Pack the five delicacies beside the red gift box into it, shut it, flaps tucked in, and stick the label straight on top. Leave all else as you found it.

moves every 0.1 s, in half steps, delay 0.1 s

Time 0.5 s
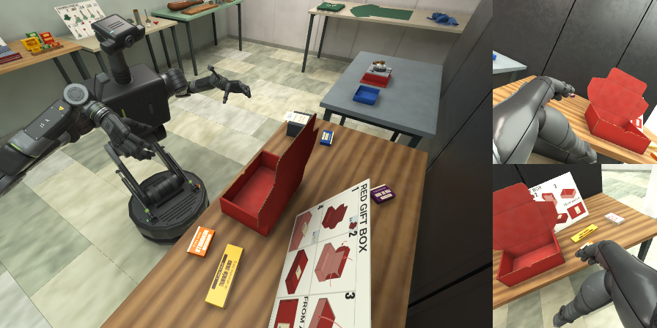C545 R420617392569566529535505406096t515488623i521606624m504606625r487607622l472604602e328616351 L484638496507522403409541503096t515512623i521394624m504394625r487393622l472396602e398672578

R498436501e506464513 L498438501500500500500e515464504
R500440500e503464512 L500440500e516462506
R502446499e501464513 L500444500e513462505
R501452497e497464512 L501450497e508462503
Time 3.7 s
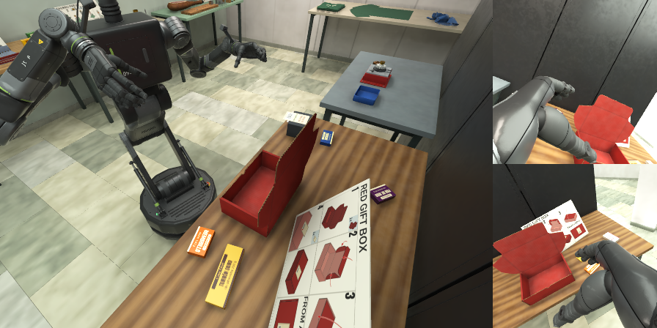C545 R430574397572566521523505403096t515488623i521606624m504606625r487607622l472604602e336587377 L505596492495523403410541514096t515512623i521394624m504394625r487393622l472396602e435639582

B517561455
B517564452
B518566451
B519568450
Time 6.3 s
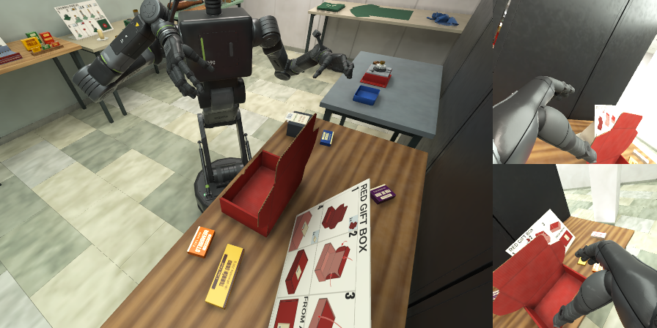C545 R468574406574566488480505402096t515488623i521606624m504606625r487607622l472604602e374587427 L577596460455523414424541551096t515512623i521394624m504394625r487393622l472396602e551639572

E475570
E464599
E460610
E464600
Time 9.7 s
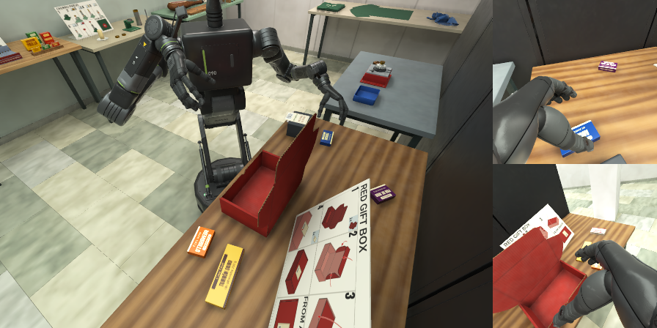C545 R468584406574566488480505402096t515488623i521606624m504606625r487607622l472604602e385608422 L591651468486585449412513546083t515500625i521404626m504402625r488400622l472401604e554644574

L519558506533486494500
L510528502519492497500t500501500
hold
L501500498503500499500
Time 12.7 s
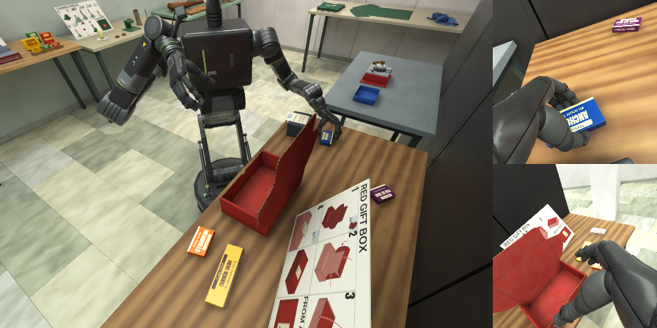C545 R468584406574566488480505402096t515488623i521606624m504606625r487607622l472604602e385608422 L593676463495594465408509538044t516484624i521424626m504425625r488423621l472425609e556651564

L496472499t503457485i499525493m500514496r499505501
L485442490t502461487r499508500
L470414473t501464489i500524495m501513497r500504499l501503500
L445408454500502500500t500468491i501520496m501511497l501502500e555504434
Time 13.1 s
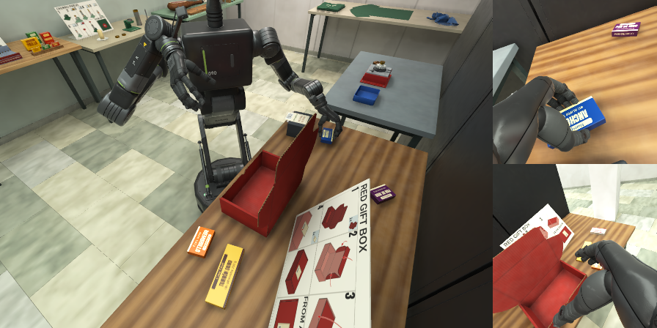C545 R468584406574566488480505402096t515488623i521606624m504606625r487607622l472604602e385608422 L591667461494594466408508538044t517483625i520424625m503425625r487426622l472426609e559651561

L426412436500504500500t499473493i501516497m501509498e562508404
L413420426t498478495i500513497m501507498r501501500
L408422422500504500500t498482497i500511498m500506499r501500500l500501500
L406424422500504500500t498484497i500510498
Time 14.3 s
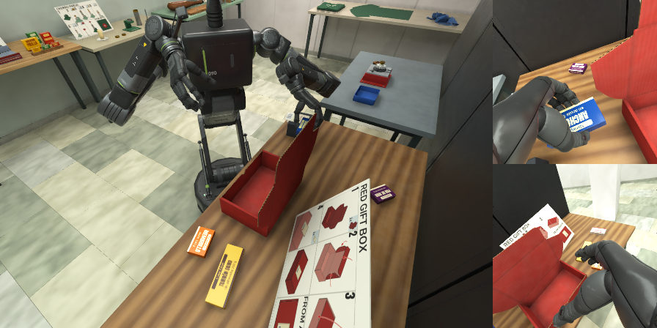C545 R468584405574566488480505402096t515488623i521606624m504606625r487607622l472604602e385608422 L553633428493594466410508543044t516485624i521425625m504425625r488425622l473426609e591622498

L437454447499504502500e497396406
L425454433499506502500t501473494i499514497e474408397
L413460422499508502500e456416394
L409492414500510500500t501474494e448430404
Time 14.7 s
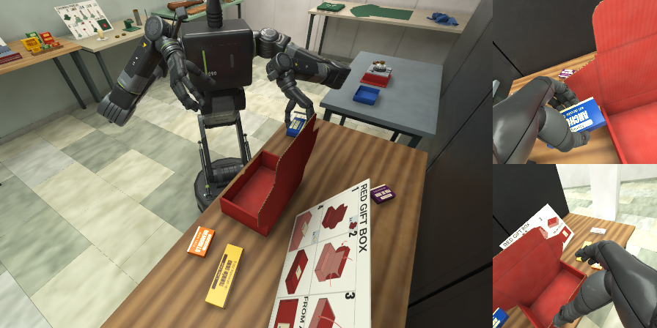C545 R468584405574566488480505402096t515488623i521606624m504606625r487607622l472604602e385609422 L542627418491594466411508545044t516485624i521425625m504425625r488425622l473426609e590608484

L419530416500510500500e447458423
L440574424500512500500e457502451
L461596437499510502500e468536472
L473602439499510502500e471550482
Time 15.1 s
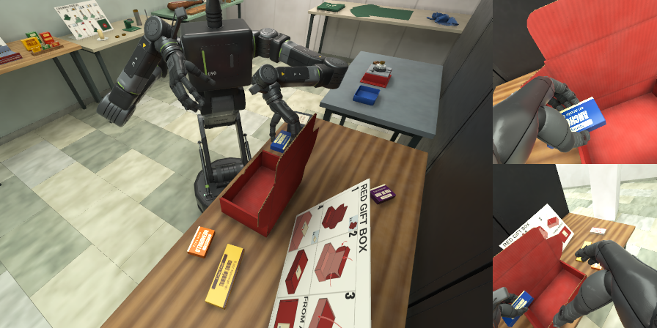C545 R468585405574566489480505402096t515488623i521606624m504606625r487607622l472604602e385608422 L527636401489594468415508551044t516485624i521425625m504425625r488425622l473426609e579601467

L478590437e469546481
L481568441498504499500e466534478
L485546451498502499500e471522480
L490522470
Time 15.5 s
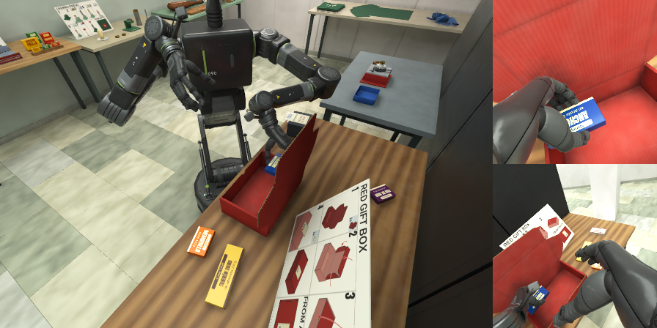C545 R468585405574566489480505402096t515488623i521606624m504606625r487607622l472604602e385608422 L523650390488594468416508554044t516485624i521425625m504425625r488425622l473426609e573608463

hold
hold
hold
hold
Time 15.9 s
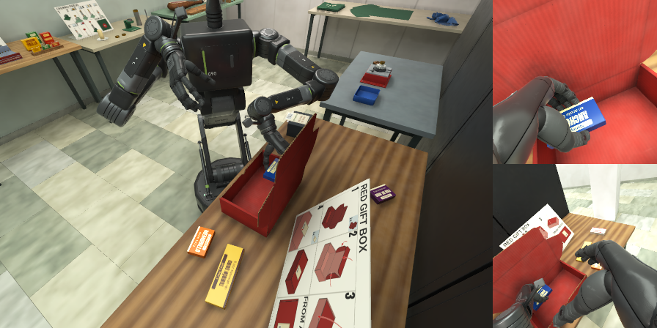C545 R468584405574566489480505402096t515488623i521606624m504606625r487607622l472604602e385608422 L523651388488594467416508554044t516485624i521425625m504425625r488425622l473426609e572608462

hold
hold
L500496504
hold
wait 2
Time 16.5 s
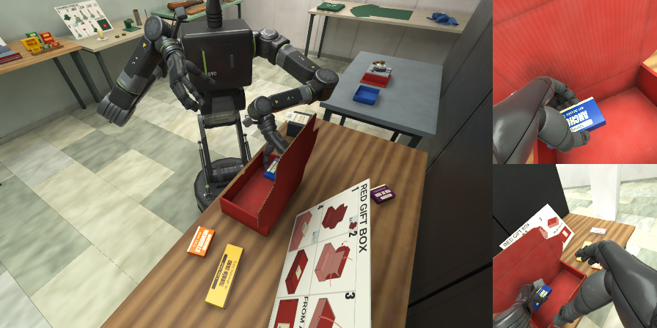C545 R468584405574566489480505402096t515488623i521606624m504606625r487607622l472604602e385609422 L523651388488594467416508554044t516485624i521425625m504425625r488425622l473426609e573608463

L502520501500502500500
L503546499
L504570500500504500500
L505576498e497532512
L506576500500504500500e497530512
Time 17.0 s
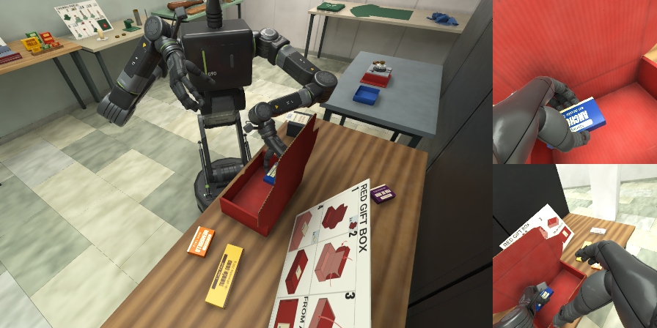C545 R468584405574566489480505402096t515488623i521606624m504606625r487607622l472604602e385608422 L523660388487594468417508555044t516485624i521425625m504425625r488425622l473426609e572614464

L504570500500504500500e496528509
L501556503e495526507
L499540502e496518505
L499520502
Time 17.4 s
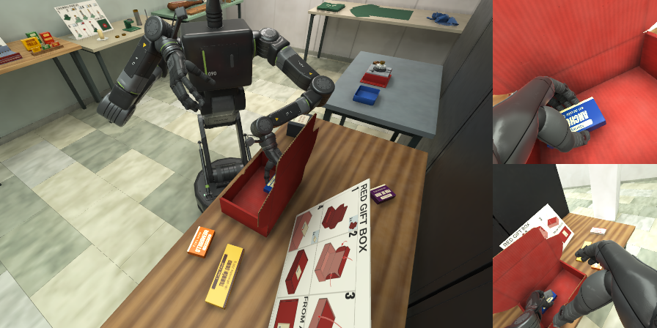C545 R468585405574566489480505402096t515488623i521606624m504606625r487607622l472604602e385609422 L524672388487594468418508557044t516485624i521425625m504425625r488425622l473426609e572617465

L501506503
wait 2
Lt500487498i500507499m500504499l500501500
Lt499500500i500501500m500501500l499500500
Lt500501500i500499500m500499500r500499500l500499500
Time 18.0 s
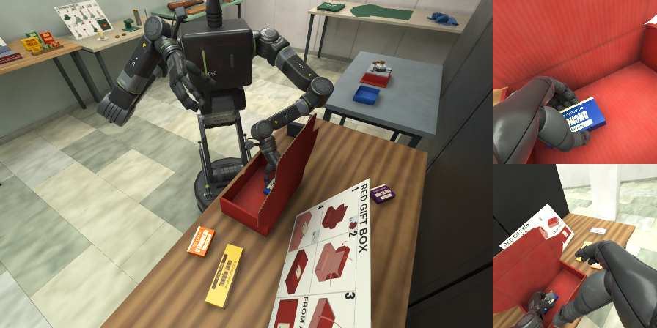C545 R468584405574566489480505402096t515488623i521606624m504606625r487607622l472604602e385608422 L524675388487594468418508557045t516485624i521425625m504425626r488425622l473426609e571618466

Lt500501500i500498500m500498500r500498500l500498500
L499498502t500501500i500498500m500497500r500497500l500497500
Lt500502500i500497500m500497500r500496500l500496500
Lt500507500i500492500m500492500r499490500l500491500
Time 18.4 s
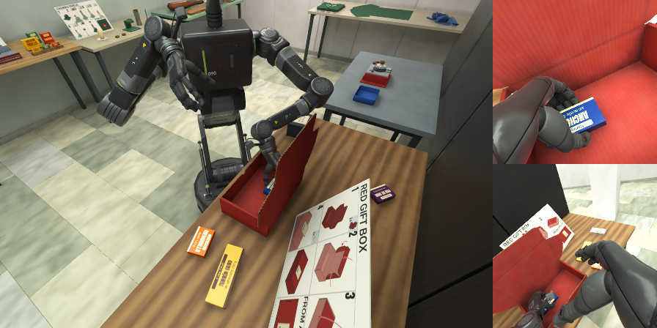C545 R468584405574566489480505402096t515488623i521606624m504606625r487607622l472604602e385608422 L524675388487594468418508557049t516487624i521423625m504423626r489424621l472424609e571619466

Lt499513500i500487500m500487500r499485500l500485499
Lt499519499i500484500m500484500r499483500l500483497
Lt499523497i500483500m500483500r500484500l500485495
Lt499524494i500485499m500483500r500487500l500488494
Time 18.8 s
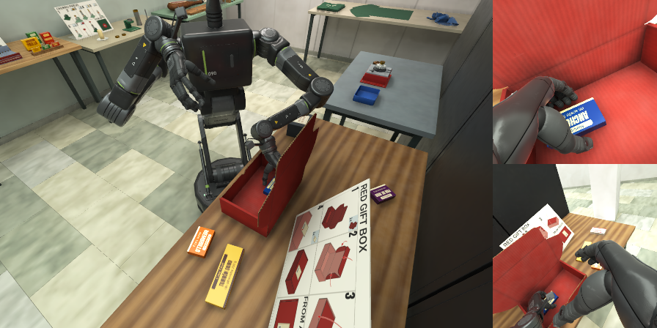C545 R468584405574566489480505402096t515488623i521606624m504606625r487607622l472604602e385608422 L524675388487594468418508557081t515503624i521407626m504407626r487406622l472406607e571619466

Lt500509497i500491498m500489499l500492496
Lt500499501r500494500l499495497
Lt500494502m500497499
Lt500496502
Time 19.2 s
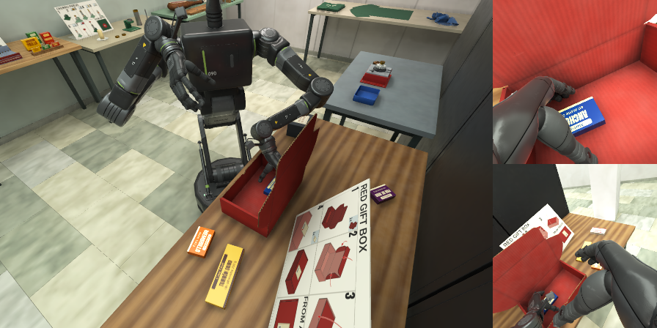C545 R468584405574566489480505402096t515488623i521606624m504606625r487607622l472604602e385608422 L524675388487594468418508557096t515517621i521398625m504395625r487395622l473397603e571619466

hold
Lm500498500
hold
hold
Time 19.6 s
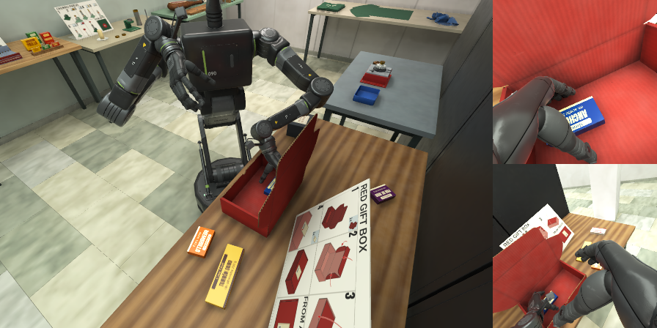C545 R468584405574566489480505402096t515488623i521606624m504606625r487607622l472604602e385608422 L524675388487594468418508557096t515513623i521399626m504393625r487393622l473399604e571619466

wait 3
L501482503
L501456503
L496422509
L490394520e514454493
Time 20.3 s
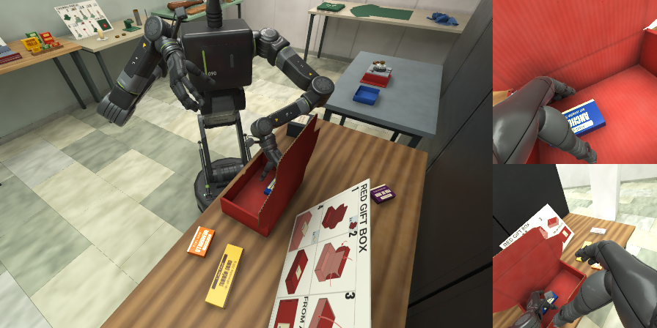C545 R468584405574566489480505402096t515488623i521606624m504606625r487607622l472604602e385608422 L524670388487594468418508557096t515513623i521399626m504393625r487393622l472399604e572617466

L494388543499498502500m500501500e523450501
L512396572497494501500e538456519
L538428604496488500500e555474546
L562460626494484500500e568488572
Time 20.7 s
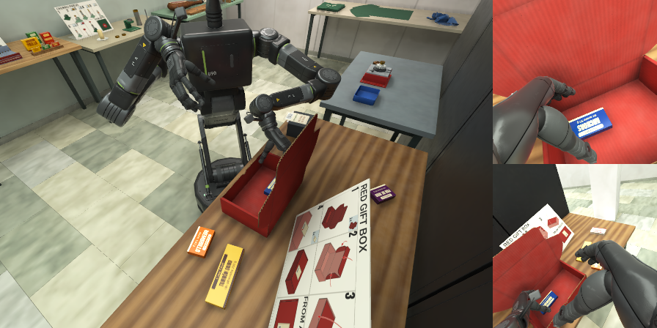C545 R468585405574566489480505402096t515488623i521606624m504606625r487607622l472604602e385608422 L524651397487593466417508555096t515513623i521399626m504393625r488393622l472399604e576609466

L579486635494482500500e575496593
L589496637494480500500e576496610
L602502627491478501500e574490627
L615508606491474501500e567482639
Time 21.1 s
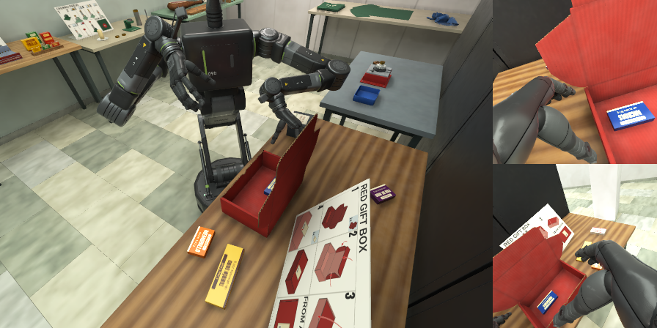C545 R468584405574566489480505402096t515488623i521606624m504606625r487607622l472604602e385608422 L541647423492591459410511543096t515513623i521399626m504394625r488393622l472399604e593607488

L631514570489470500500e556476639
L641520524489468500500e540474620
L644526478487468499500e522480580
L639528444489470500500
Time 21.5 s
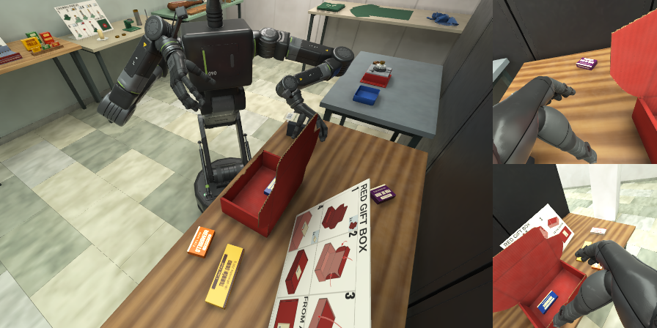C545 R468584406574566489480505402096t515488623i521606624m504606625r487607622l472604602e385609422 L564650431499588453404513526096t515513623i521399626m504394625r488393622l472399604e600604507

L630526423489470500500
L626526412489470500500
L621522406487470499500
L621520402486470499500e484516442
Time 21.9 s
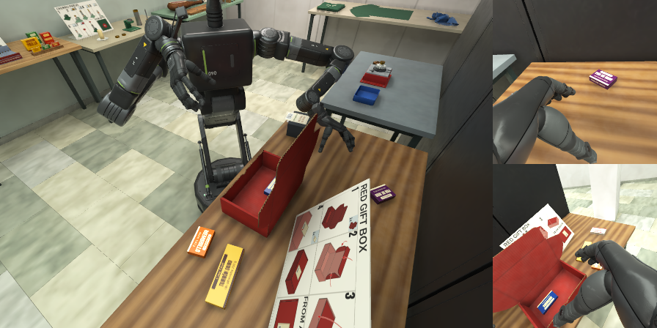C545 R468584405574566488480505402096t515488623i521606624m504606625r487607622l472604602e385608422 L592656415510584447401514504096t515512623i521399626m504394625r488393622l472399604e600604508

L617518401485468500500
L610514402487470499500
L593512414489472500500
L568506432490478498500
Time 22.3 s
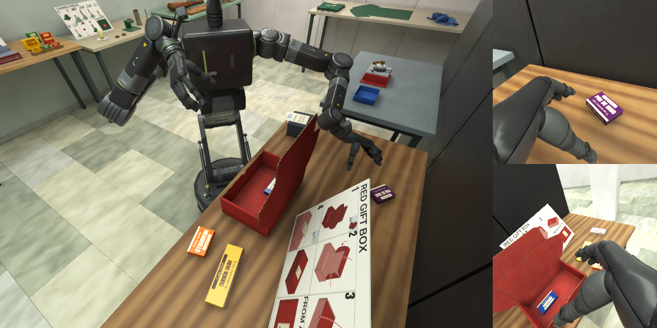C545 R468584405574567488480505402096t515488623i521606624m504606625r487607622l472604602e385609422 L612659399519580444402513486096t515512623i521399626m504394625r488393622l472399604e597607499

L541504458494486500500
L517498479
L502496494498498499500
hold
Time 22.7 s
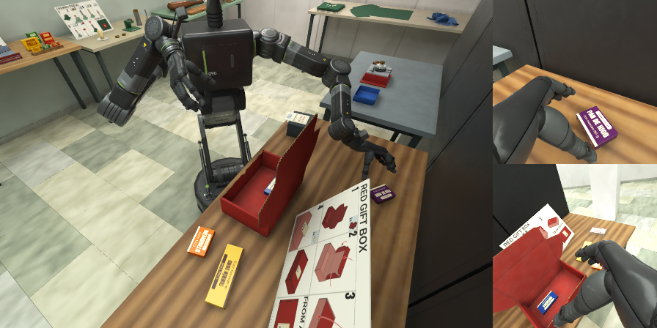C545 R468584405574566489480505402096t515488623i521606624m504606625r487607622l472604602e385608422 L620660391524578443403513478096t515512623i521399626m504394625r488393622l472399604e593610490

hold
hold
hold
L496498499
L494498498
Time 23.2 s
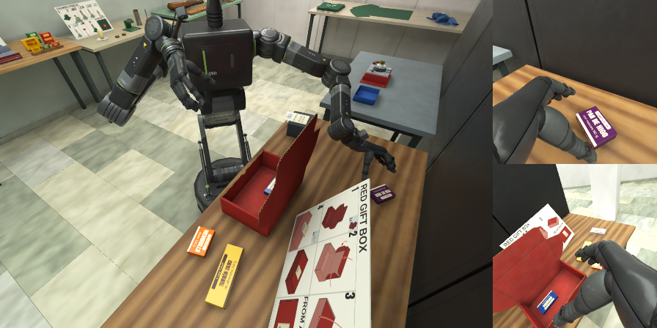C545 R468584405574566489480505402096t515488623i521606624m504606625r487607622l472604602e385608422 L620660391524578442403513478096t515512623i521399626m504394625r488393622l472399604e593610490

hold
L497496501
hold
hold
L503512493t500498501i500498500r500503500l500498499
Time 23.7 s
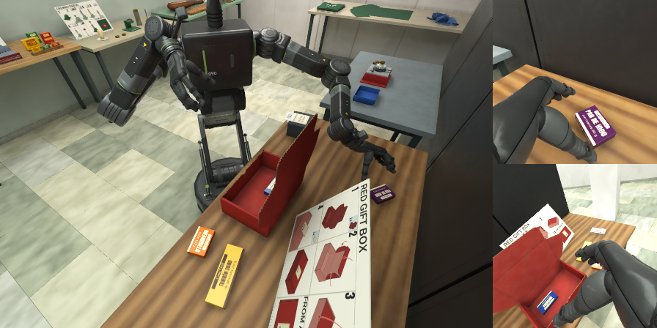C545 R468584405574566489480505402096t515488623i521606624m504606625r487607622l472604602e385608422 L619660391524578442403513478096t515512623i521399626m504394625r488393622l472399604e593610489

L507528483t500492502i500501500m500502500
L510540474t500498501i500499500m500501500r500502500e480514470
L511542472500502500500i500498499m500502500e477514467
L511538472
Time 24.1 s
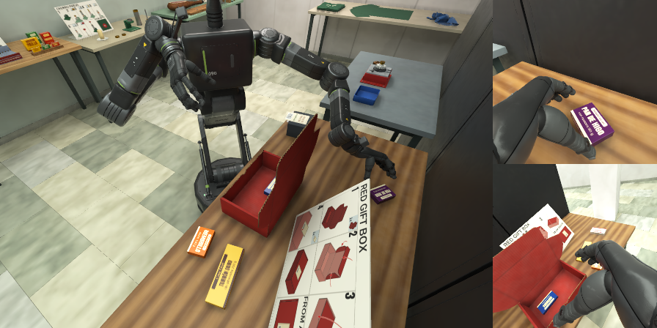C545 R468584405574567489480505402096t515488623i521606624m504606625r487607622l472604602e385609422 L621667387523578442403513478096t515509624i521398625m504395625r488396622l472397603e589612485

L510538474i500499500
L508532475
L506526479
L503516486
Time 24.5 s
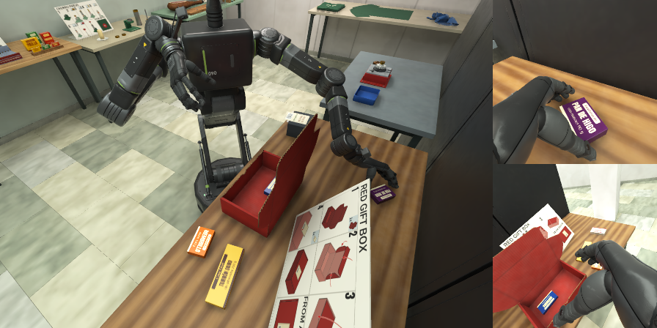C545 R468584405574566489480505402096t515488623i521606624m504606625r487607622l472604602e385608422 L623673382523578442403513479096t515510624i521396625m504396625r488396622l472397603e586615480

hold
hold
hold
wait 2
L501496503
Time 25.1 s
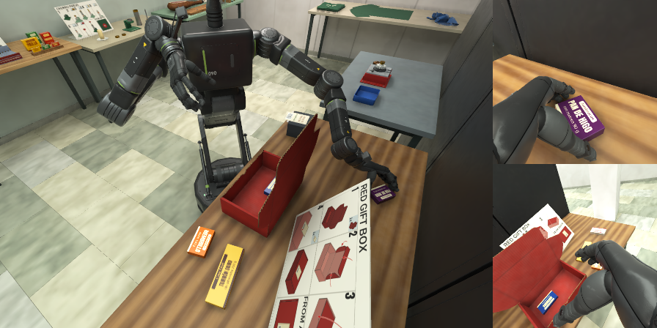C545 R468584405574566489480505402096t515488623i521606624m504606625r487607622l472604602e385608422 L624675381523578442403513479096t515510624i521397625m504396625r488396622l472397603e583617478

hold
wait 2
Lt500495501i500502501m500503500r500502500l500502501
Lt500490501i500508501m500508500r500508500l500506503
Lt500487500i500511500m500512500r500512500l500508504
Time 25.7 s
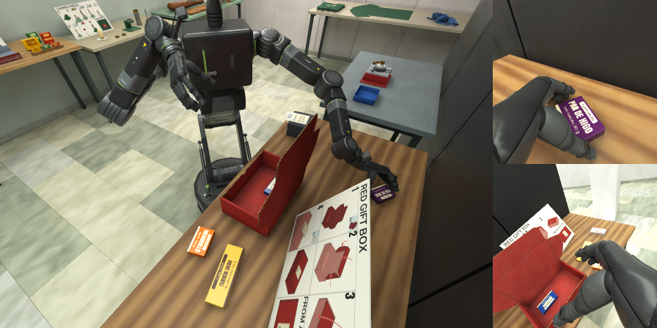C545 R468584405574566489480505402096t515488623i521606624m504606625r487607622l472604602e385608422 L624675381523578442403513479095t515507624i521398625m504397625r488397622l473398604e583616478

Lt500489500i500510500m500512500r500511500
Lt500498500i500509499m500511500r500510500l500507503
Lt501486501i500505501m500502500r500502500l500503501
Lt502467498i500512501m500505499r499499500
